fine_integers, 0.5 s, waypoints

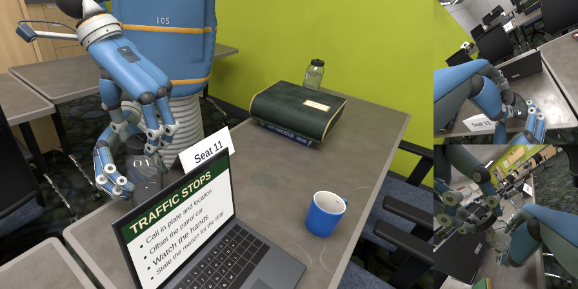R 827 -8 97, 64 64 -42, 70 -71 0, 78, tips 26 23 198, 37 127 200, 7 126 199, -22 124 193. L 830 -8 216, 1 0 -100, -50 -87 0, 55, tips 27 -33 198, 42 -114 199, 10 -115 199, -18 -69 90. Camera 1342 104 559, -82 11 -57, 9 99 7
82723,-800,9723,-21783,-8985,-13860,7792,2636,2278,19802,3700,12680,19967,671,12642,19934,-2214,12440,19333,83004,-761,21645,-30313,8119,-72,5533,2708,-3321,19773,4209,-11370,19930,1047,-11518,19919,-1845,-6893,8962

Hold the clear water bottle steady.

82708,-832,9818,-21789,-8992,-13863,6293,2803,5382,19303,3698,10864,19760,708,11623,19745,-2185,12093,19278,83091,-739,20815,-30316,8115,-63,4037,2883,-6225,19173,4034,-9907,19628,1017,-10052,19511,-1842,-6898,8952
